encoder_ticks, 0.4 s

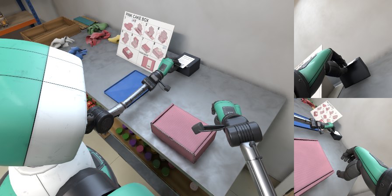R joints 52 65 -42 124 64 -49 15, 515 -140 965, 25 20 -95, 75 58 32, 41, tips 15 19 124, 21 75 125, 4 75 125, -12 76 122, -28 78 109. L joints 44 2 5 52 -30 13 29, 793 245 879, 88 -1 -47, -47 2 -88, 1, tips 15 -37 125, 21 -52 126, 4 -53 126, -13 -51 122, -27 -52 110. Torso joints 224. Base. Camera 88 -289 1510, 45 55 -71, 70 -71 -10
2636,2783,1565,3455,2771,1494,2224,41,15,19,124,21,75,125,4,75,125,-12,76,122,-28,78,109,2552,2075,2100,2642,1703,2191,2383,1,15,-37,125,21,-52,126,4,-53,126,-13,-51,122,-27,-52,110,224,0,0,2048

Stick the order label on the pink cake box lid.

2636,2785,1566,3457,2771,1494,2225,41,15,19,124,21,76,126,4,75,125,-12,76,122,-28,78,109,2521,2089,2077,2701,1707,2161,2407,0,17,-55,118,20,-40,122,4,-47,123,-12,-46,120,-27,-48,110,223,0,0,2048
